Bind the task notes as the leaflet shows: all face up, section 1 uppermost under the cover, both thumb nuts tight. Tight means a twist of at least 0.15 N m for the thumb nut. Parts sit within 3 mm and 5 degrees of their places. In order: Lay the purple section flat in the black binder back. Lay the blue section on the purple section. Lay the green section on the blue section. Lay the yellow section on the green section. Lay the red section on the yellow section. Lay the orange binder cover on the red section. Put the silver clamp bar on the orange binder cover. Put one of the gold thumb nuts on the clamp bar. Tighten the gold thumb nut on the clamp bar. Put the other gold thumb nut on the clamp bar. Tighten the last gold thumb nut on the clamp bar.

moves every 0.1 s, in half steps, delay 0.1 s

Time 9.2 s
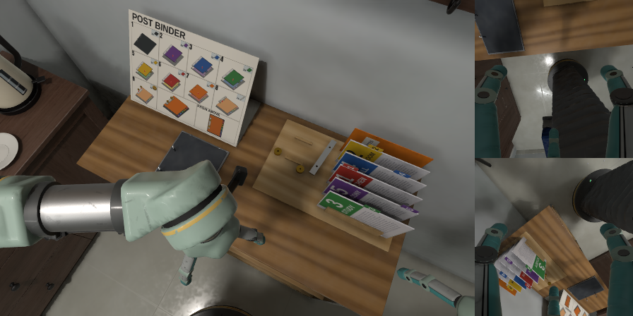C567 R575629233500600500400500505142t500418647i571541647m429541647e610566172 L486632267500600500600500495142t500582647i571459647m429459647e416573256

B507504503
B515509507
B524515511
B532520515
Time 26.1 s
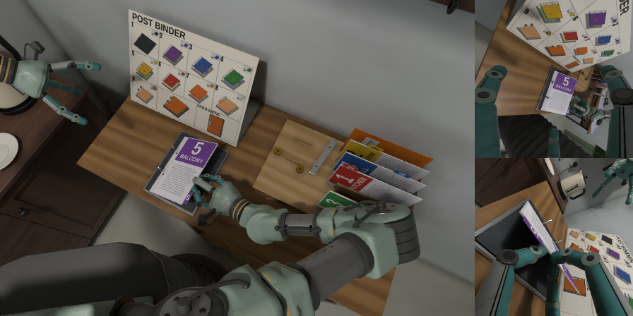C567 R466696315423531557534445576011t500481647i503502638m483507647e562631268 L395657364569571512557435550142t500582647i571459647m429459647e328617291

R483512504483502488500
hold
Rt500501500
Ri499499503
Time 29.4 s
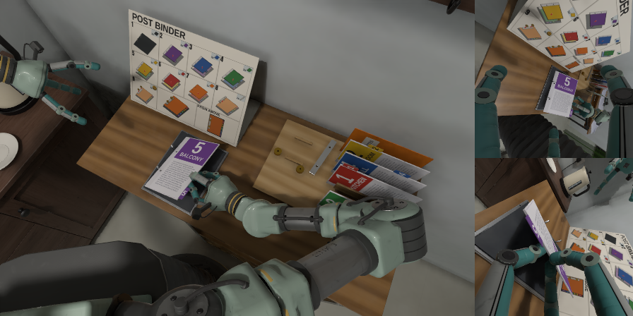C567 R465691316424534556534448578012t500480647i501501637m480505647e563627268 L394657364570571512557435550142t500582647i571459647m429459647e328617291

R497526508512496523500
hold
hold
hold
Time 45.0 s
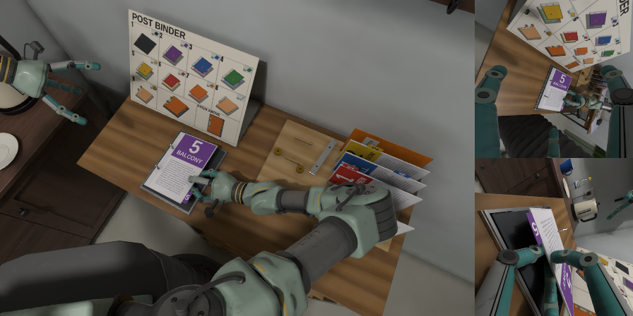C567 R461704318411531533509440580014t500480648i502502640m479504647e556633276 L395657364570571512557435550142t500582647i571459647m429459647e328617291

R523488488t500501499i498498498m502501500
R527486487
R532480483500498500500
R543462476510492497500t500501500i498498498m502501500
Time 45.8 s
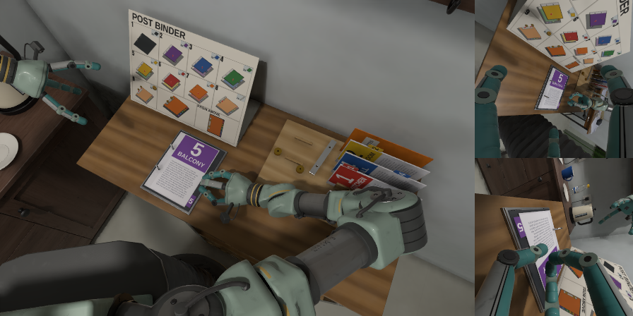C567 R471697314410531531504435576010t500481647i500500638m481506647e564623270 L395657364570571512557435550142t500582647i571459647m429459647e328617291

R595394459536470480500i511506506m503502499
R600398462534470477500t500501500i507504504
R606402467533470475500i505503502
R613410473529470471500m501501500
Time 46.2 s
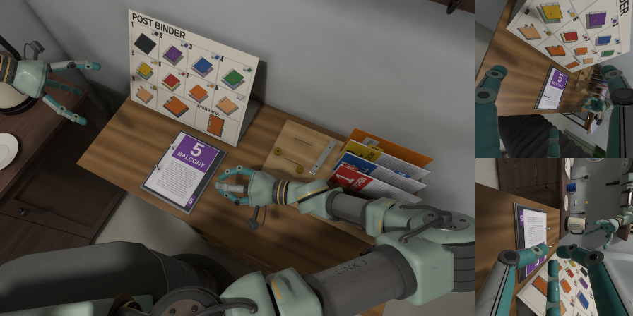C567 R487679307409535524485421559017t500482647i512507645m484508647e572607256 L395657364570571512557435550142t500582647i571459647m429459647e328617291

R619416478525470468500
R626426485522470464500
R632432491520470462500
R637440498516472457500e504484458
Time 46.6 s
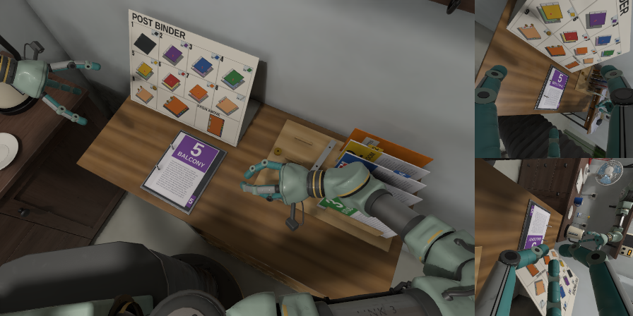C567 R505666304413546516464417542019t500483647i515509646m485509647e576600238 L395657364570571512557435550142t500582647i571459647m429459647e328617291

R638446504514474457500e502492476
R640456508513476455500
R642464511511476455500
R641472514511478455500
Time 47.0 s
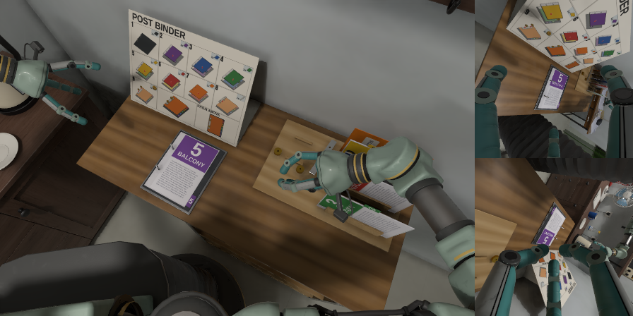C567 R525659304421561509443423529019t500483647i515509646m485509647e576598232 L395657364570571512557435550142t500582647i571459647m429459647e328617291

R641480516509478453500
R641490518509480453500
R641498518507480452500
R639506520507480452500
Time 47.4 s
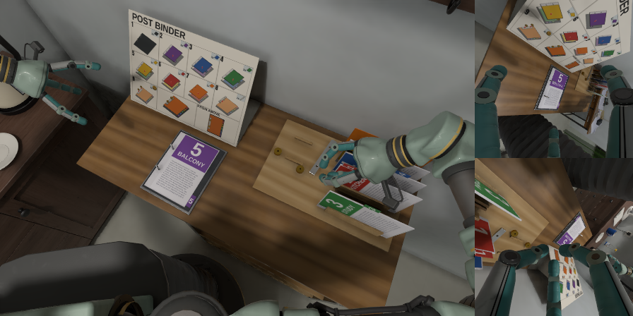C567 R551656307440580505421440516019t500483647i515509646m485509647e576596234 L395657364570571512557435550142t500582647i571459647m429459647e328617291

R639512520507482452500
R637518520507482452500
R637524518509482453500
R637530518509482453500
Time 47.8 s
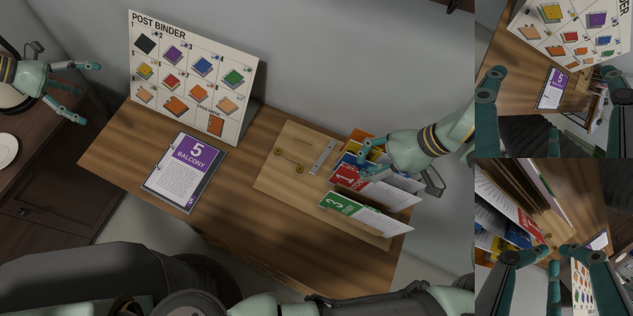C567 R571658310459591504409459507019t500483647i515509646m485509647e575596240 L395657364569571512557435550142t500582647i571459647m429459647e328617291

R629532517508484457500
R593524512507488467500
R552514507504492480500
hold
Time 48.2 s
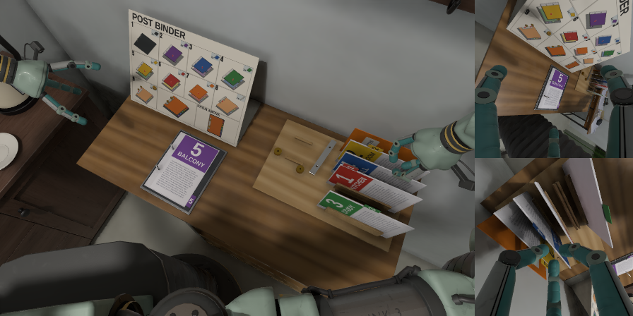C567 R594663313483598506401483496019t500483647i515509646m485509647e575597245 L395657364569571512557435550142t500582647i571459647m429459647e328617291

hold
hold
hold
hold
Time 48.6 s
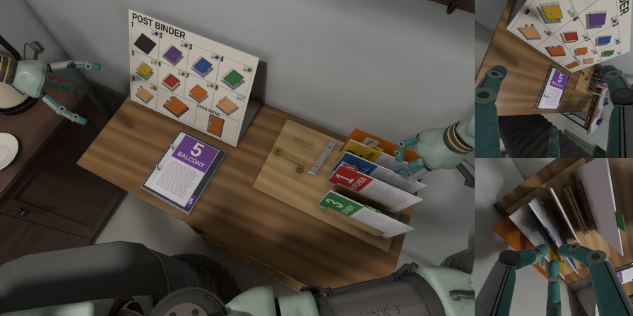C567 R597664314487599507401487494019t500483647i515509646m485509647e575597246 L395657364570571512557435550142t500582647i571459647m429459647e328617290

R498520498
R500544498
R500566498
R498570498
R497558494
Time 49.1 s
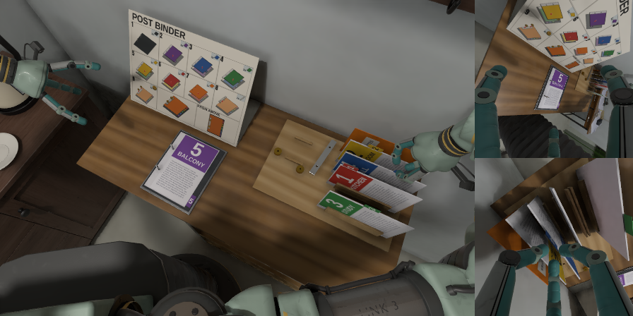C567 R597668314487599507401487494019t500483647i515509646m485509647e575598247 L395657364570571512557435550142t500582647i571459647m429459647e328617291

R493540489
R493522489502500500500
hold
hold
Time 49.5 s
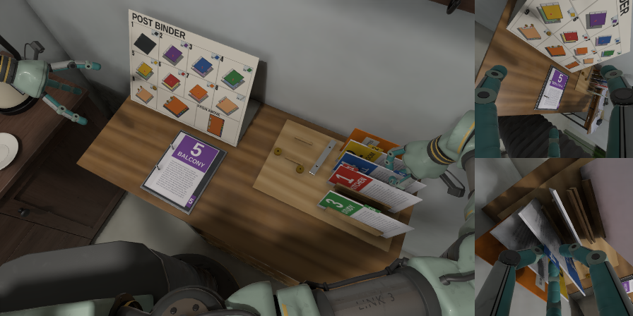C567 R597678313487599507401487494019t500483647i515509646m485509647e574600248 L395657364570571512557435550142t500582647i571459647m429459647e328617291

Ri502501501
hold
Ri503501502
Ri493496500
Ri487492492
hold
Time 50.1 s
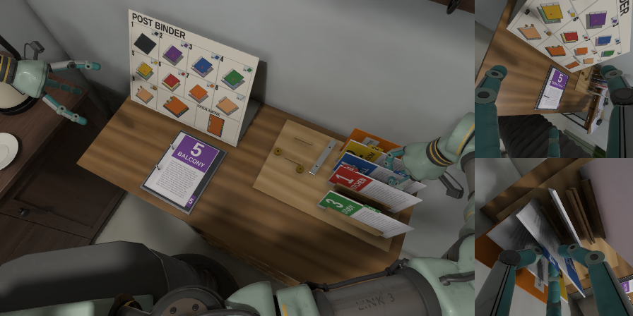C567 R597679313486599507401487494017t500483647i512507646m485509647e574600248 L395657364570571512557435550142t500582647i571459647m429459647e328617291

Ri492495493
Ri494497496m501501500
Rt500501499i495497497
hold
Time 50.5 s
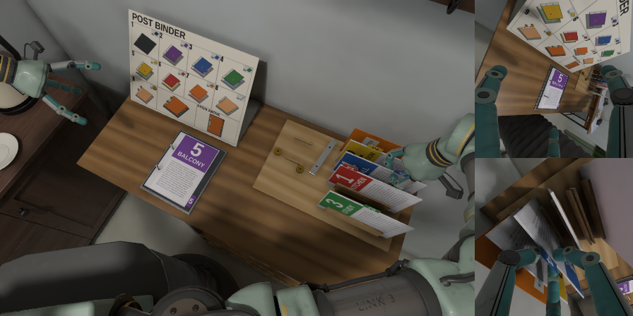C567 R597679313487599507401487494012t500482647i505503642m484508647e574599248 L395657364570571512557435550142t500582647i571459647m429459647e328617291

hold
hold
Ri495498497m502501499
hold
hold
Ri488493490
hold
Ri488493491
Ri489494492
hold
Rt500502499
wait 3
R496496496
R497496494
R497492494
R497488494
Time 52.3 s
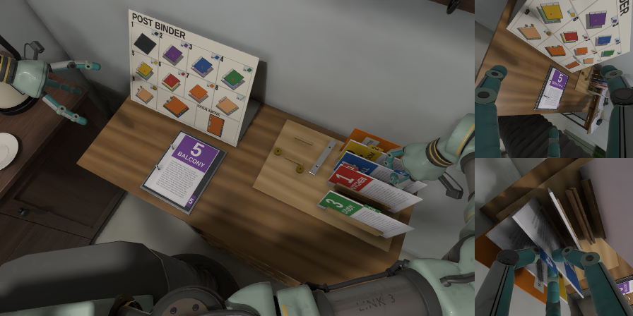C567 R597679313487599507401487494011t500482646i504502641m484507646e574599247 L395657364570571512557435550142t500582647i571459647m429459647e328617291

R498482496
R498474498
R498454498
R496432498
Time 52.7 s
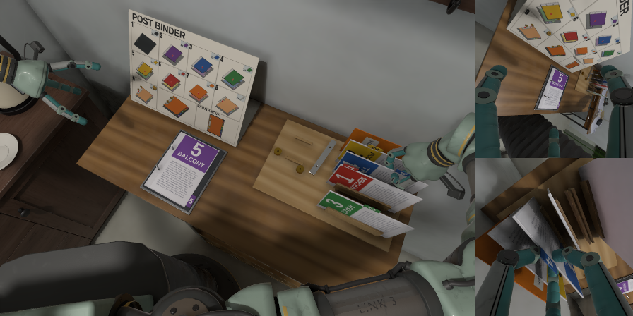C567 R597677313487599507401487494011t500482646i504502641m484507646e575599247 L395657364570571512557435550142t500582647i571459647m429459647e328617291

R496406496502500498500
R496386496506500497500e502490476 Le508500505
R496370496509500495500
R496362496513500495500
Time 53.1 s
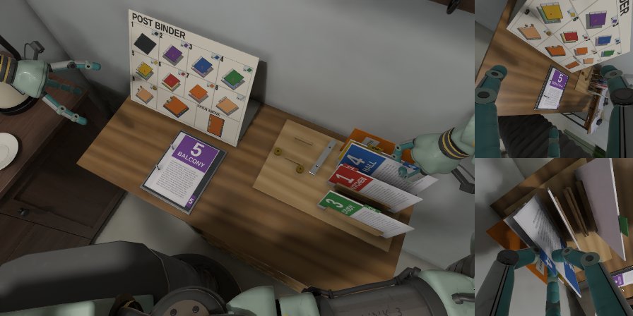C567 R597665313488599508401488494011t500482646i503502640m483507646e575596243 L395657364570571512557435550142t500582647i571459647m429459647e328617290

R496358496513500493500m504502499
R496362496513500493500i491495493
R496398496511500495500
R496440496
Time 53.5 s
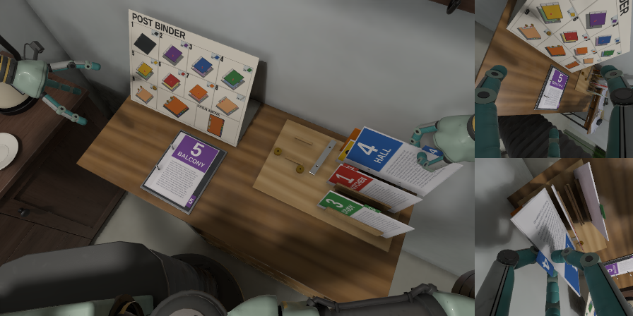C567 R597644313491598515401492493011t500482646i503502640m483507646e576594238 L395657364570571512557435550142t500582647i571459647m429459647e328617291

hold
hold
hold
R498496498
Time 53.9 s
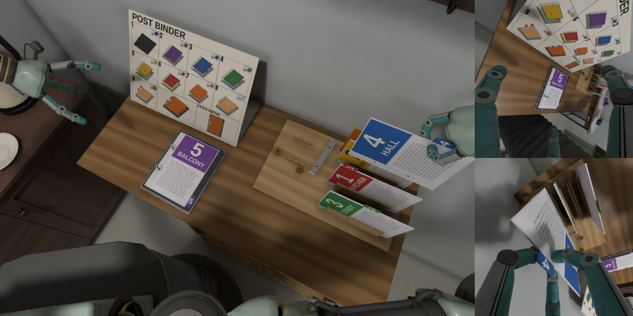C567 R596637312492598518400493493011t500482646i503502640m483507646e576594237 L395657364570571512557435550142t500582647i571459647m429459647e328617291

R492494497498502502500
R460484498493512509500
R422472496488522519500
R392468497483530528500
